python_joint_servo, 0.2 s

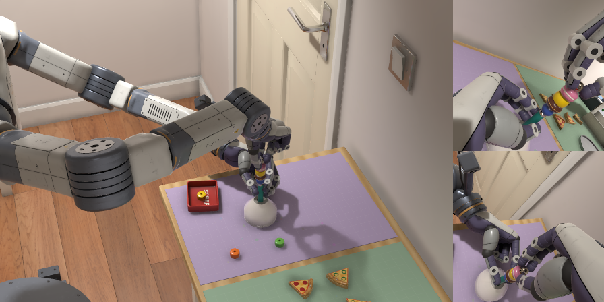R joints -56 125 52 93 121 -45 -20, 598 -267 965, 0 0 -100, 72 69 0, 9, tips 14 34 125, 24 58 126, 6 58 125, -10 40 66, -21 39 59. L joints 51 -1 -63 64 80 -16 46, 602 -263 876, -20 -96 -21, -98 20 0, 6, tips 15 -35 125, 25 -55 126, 6 -57 125, -10 -43 56, -22 -42 51. Torso joints 600. Camera 179 -1392 1973, 23 74 -63, 95 -30 -1
right.servo_j([-0.977, 2.190, 0.907, 1.617, 2.108, -0.786, -0.343])
right.gripper.move(0.009)
right.move_thumb(0.014, 0.034, 0.125)
right.move_index(0.024, 0.058, 0.126)
right.move_middle(0.006, 0.058, 0.125)
right.move_ring(-0.010, 0.040, 0.066)
right.move_little(-0.021, 0.039, 0.059)
left.servo_j([0.898, -0.020, -1.098, 1.125, 1.397, -0.281, 0.799])
left.gripper.move(0.006)
left.move_thumb(0.015, -0.035, 0.125)
left.move_index(0.025, -0.055, 0.126)
left.move_middle(0.006, -0.057, 0.125)
left.move_ring(-0.010, -0.043, 0.056)
left.move_little(-0.022, -0.042, 0.051)
torso.move(0.600)

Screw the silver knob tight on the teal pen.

right.servo_j([-0.794, 2.263, 0.675, 1.756, 1.815, -0.642, 0.307])
right.gripper.move(0.000)
right.move_thumb(0.016, 0.047, 0.121)
right.move_index(0.023, 0.055, 0.124)
right.move_middle(0.006, 0.053, 0.123)
right.move_ring(-0.010, 0.040, 0.063)
right.move_little(-0.021, 0.039, 0.056)
left.servo_j([0.898, -0.020, -1.098, 1.125, 1.398, -0.280, 0.797])
left.gripper.move(0.000)
left.move_thumb(0.018, -0.053, 0.119)
left.move_index(0.022, -0.044, 0.121)
left.move_middle(0.005, -0.052, 0.123)
left.move_ring(-0.011, -0.043, 0.056)
